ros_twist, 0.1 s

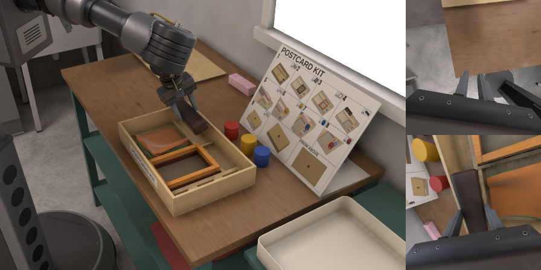R 206 -558 102, 23 -23 -94, -68 66 -33, 50. L 497 16 206, 11 -24 -97, -90 -43 0, 20. Base. Camera -880 -930 842, 78 23 -59, 28 -96 0

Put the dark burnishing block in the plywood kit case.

right_twist: {linear: {x: 0.036, y: -0.028, z: -0.109}, angular: {x: -0.05, y: 0.01, z: -0.05}}
right_gripper: {position: 0.036}
left_twist: {linear: {x: 0.000, y: 0.000, z: 0.000}, angular: {x: 0.00, y: 0.00, z: 0.00}}
left_gripper: {position: 0.020}
cmd_vel: {linear: {x: 0.000, y: 0.000}, angular: {z: 0.00}}
